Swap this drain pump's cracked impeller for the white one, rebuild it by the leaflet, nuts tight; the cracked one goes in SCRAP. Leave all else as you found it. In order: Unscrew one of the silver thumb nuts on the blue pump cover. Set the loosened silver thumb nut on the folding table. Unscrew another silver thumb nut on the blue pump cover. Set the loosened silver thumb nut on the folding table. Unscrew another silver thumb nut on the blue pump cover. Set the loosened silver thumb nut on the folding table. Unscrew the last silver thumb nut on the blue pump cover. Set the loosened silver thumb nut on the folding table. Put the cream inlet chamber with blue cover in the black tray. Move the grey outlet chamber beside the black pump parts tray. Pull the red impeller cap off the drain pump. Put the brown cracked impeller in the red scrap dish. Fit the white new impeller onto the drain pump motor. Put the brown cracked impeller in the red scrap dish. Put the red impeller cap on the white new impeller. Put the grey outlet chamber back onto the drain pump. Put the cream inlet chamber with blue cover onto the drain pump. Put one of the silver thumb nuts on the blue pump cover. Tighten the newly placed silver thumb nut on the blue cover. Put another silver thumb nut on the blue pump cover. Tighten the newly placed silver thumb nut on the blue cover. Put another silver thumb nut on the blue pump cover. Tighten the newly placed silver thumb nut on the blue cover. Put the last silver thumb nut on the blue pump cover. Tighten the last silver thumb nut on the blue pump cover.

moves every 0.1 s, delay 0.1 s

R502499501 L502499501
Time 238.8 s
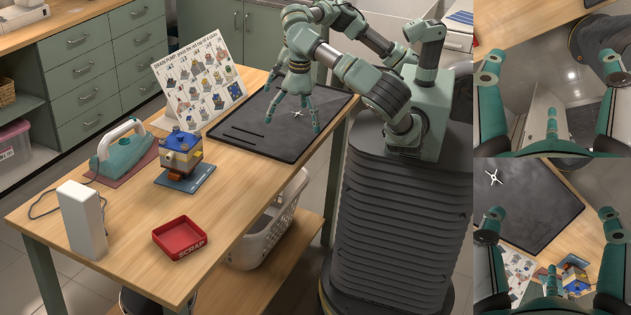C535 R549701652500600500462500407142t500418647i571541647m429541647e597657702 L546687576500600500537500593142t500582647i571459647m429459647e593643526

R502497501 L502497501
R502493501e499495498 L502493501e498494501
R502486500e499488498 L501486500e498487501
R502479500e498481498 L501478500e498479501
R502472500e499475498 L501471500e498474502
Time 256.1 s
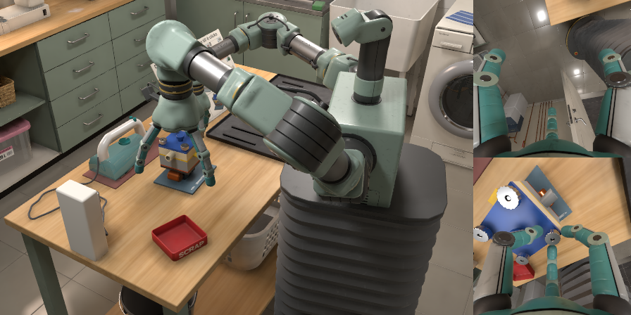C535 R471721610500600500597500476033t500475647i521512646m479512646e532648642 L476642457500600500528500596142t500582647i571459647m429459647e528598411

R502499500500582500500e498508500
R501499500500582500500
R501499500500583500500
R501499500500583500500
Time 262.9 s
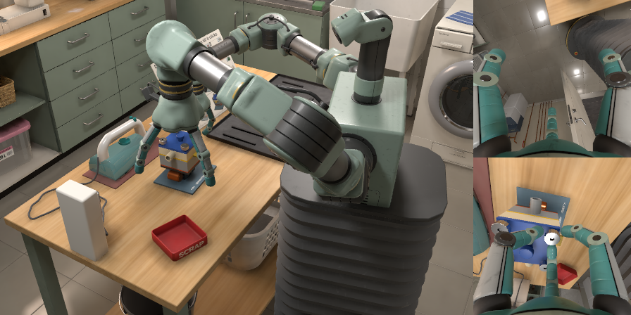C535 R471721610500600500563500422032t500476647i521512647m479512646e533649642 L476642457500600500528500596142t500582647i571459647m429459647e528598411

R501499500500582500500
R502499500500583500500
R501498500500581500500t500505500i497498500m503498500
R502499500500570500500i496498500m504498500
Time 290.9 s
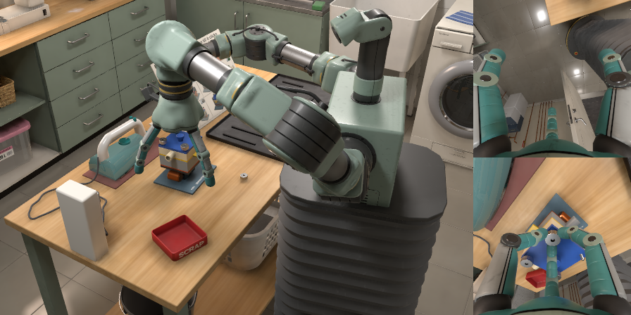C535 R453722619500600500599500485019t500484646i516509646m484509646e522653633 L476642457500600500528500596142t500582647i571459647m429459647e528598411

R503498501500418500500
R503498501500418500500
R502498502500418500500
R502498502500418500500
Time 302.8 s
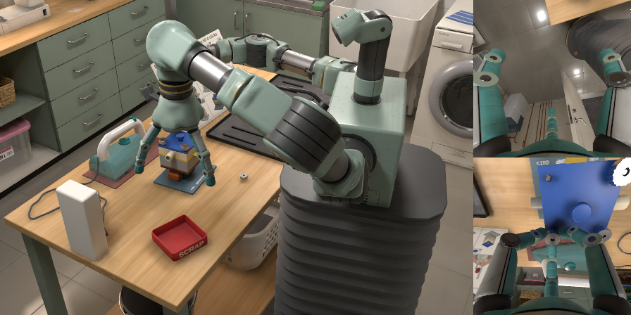C535 R453721619500600500419500442020t500483646i516510647m484508646e523660634 L476642457500600500528500596142t500582647i571459647m429459647e528598411

R502499501500419500500t500511495i487489493m512494494
R502498501500418500500t500513494i485488491m514494493
R502498501500418500500t500514493i484487490m516493492
R502498500500418500500
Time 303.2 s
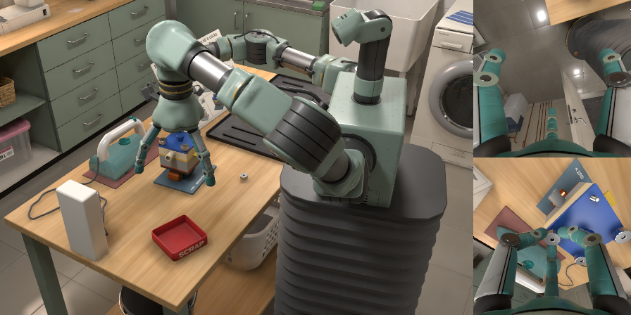C535 R453721619500600500489500401020t500483646i516509647m484508646e522657634 L476642457500600500528500596142t500582647i571459647m429459647e528598411

R502498500500417500500t500513494
R502498500500417500500
R502498500500417500500
R502498501500418500500
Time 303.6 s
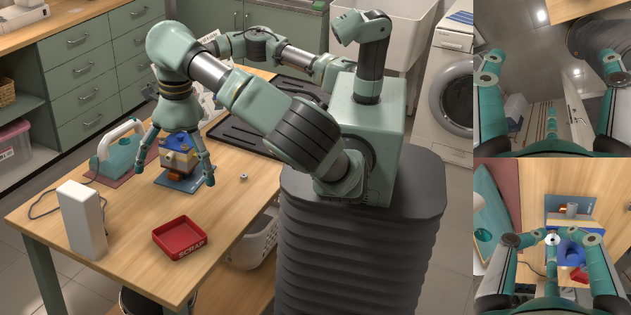C535 R453721619500600500569500428019t500483646i516509647m484508646e522655633 L476642457500600500528500596142t500582647i571459647m429459647e528598411

R502498501500418500500
R502498501500418500500
R502498501500418500500
R502498501500418500500
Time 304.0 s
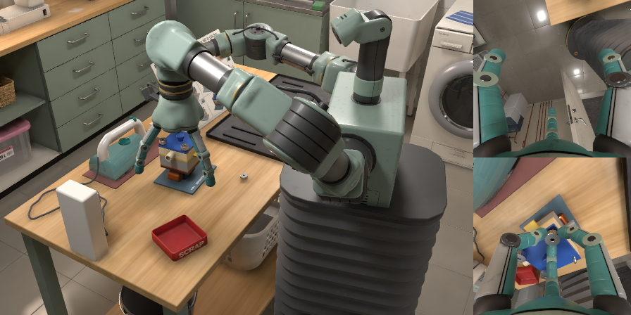C535 R453721619500600500600500506019t500483646i516509647m484508646e522652633 L476642457500600500528500596142t500582647i571459647m429459647e528598411

R502498501500418500500
R502498501500418500500i485487491m516494492
R502498501500417500500
R502499501500417500500
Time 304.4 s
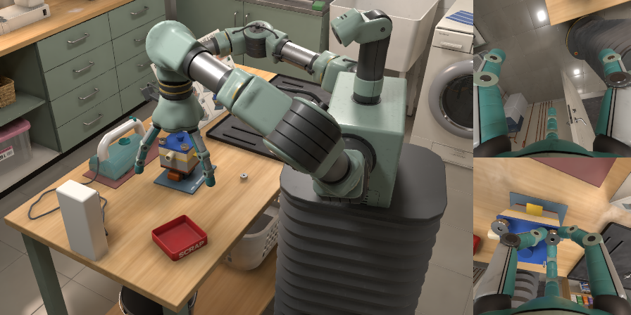C535 R453721619500600500560500580019t500483647i517508647m485509646e522651632 L476642457500600500528500596142t500582647i571459647m429459647e528598411

R501499501500417500500
R501499501500420500500
R501499501500430500500
R501498501500444500500
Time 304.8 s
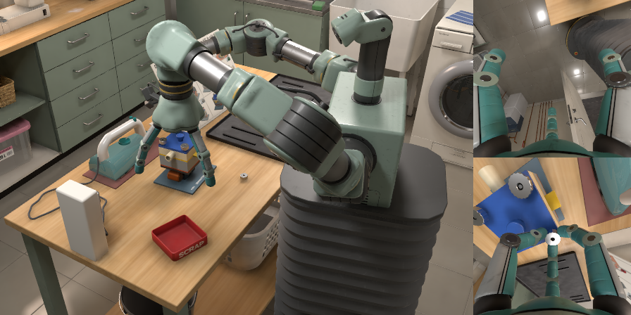C535 R453721619500600500477500597020t500483647i518507647m486509646e522649632 L476642457500600500528500596142t500582647i571459647m429459647e528598411

R501497501500463500500i482489490m513492492
R501496501
hold
hold
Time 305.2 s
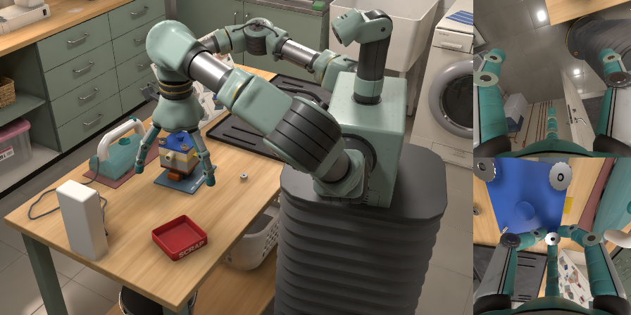C535 R453721619500600500434500575019t500482647i518508647m486509645e522648632 L476642457500600500528500596142t500582647i571459647m429459647e528598411

Rt500512494i485490492m510494495
Rt500514494i483489491m511493494
Rt500514493i482488490m512492493
Rt500513494i484489491m511493494
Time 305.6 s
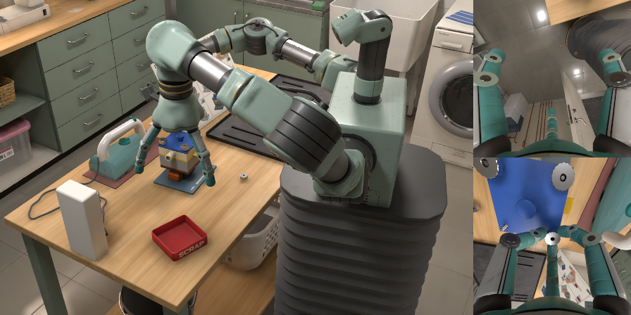C535 R453720619500600500432500573020t500482647i518508647m486509645e522648632 L476642457500600500528500596142t500582647i571459647m429459647e528598411

R502497500t500511495i487491493m507495496
R502494500
R502489500
R502480499500501500500
